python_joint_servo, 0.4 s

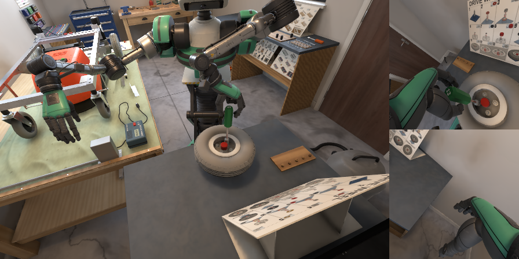R joints 64 51 -22 66 71 -87 -29, 584 -436 281, 0 0 -100, 89 46 0, 95, tips 15 -8 124, 21 102 126, 4 102 125, -12 103 122, -27 100 104. L joints 123 14 -119 88 105 -105 153, 471 102 255, 1 -1 -100, 2 -100 1, 38, tips 15 -20 125, 24 -73 126, 7 -73 125, -10 -40 66, -22 -39 60. Torso joints 320. Base. Camera 1016 50 690, -72 -11 -69, -8 99 -7
right.servo_j([1.114, 0.890, -0.376, 1.157, 1.232, -1.526, -0.511])
right.gripper.move(0.095)
right.move_thumb(0.015, -0.008, 0.124)
right.move_index(0.021, 0.102, 0.126)
right.move_middle(0.004, 0.102, 0.125)
right.move_ring(-0.012, 0.103, 0.122)
right.move_little(-0.027, 0.100, 0.104)
left.servo_j([2.155, 0.244, -2.084, 1.539, 1.832, -1.829, 2.671])
left.gripper.move(0.038)
left.move_thumb(0.015, -0.020, 0.125)
left.move_index(0.024, -0.073, 0.126)
left.move_middle(0.007, -0.073, 0.125)
left.move_ring(-0.010, -0.040, 0.066)
left.move_little(-0.022, -0.039, 0.060)
torso.move(0.320)
base.move(0.000, 0.000, 0.000)

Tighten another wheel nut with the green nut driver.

right.move_thumb(0.015, -0.009, 0.124)
right.move_index(0.021, 0.102, 0.125)
right.move_little(-0.028, 0.102, 0.104)
left.gripper.move(0.021)
left.move_thumb(0.015, -0.029, 0.125)
left.move_index(0.024, -0.064, 0.126)
left.move_middle(0.007, -0.066, 0.125)
left.move_ring(-0.010, -0.040, 0.065)
left.move_little(-0.021, -0.039, 0.060)
